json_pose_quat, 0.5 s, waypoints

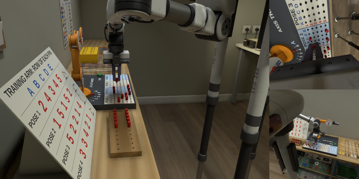R 579 -168 90, 0 0 -100, -100 0 0, 10. Camera 610 815 430, -11 -92 -37, -99 11 1
{"arm": {"position": [0.579, -0.168, 0.090], "rotation": [0.002, 0.707, -0.707, 0.001], "gripper": 0.010}}

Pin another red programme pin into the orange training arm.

{"arm": {"position": [0.576, -0.213, 0.064], "rotation": [0.002, 0.707, -0.707, 0.003], "gripper": 0.000}}
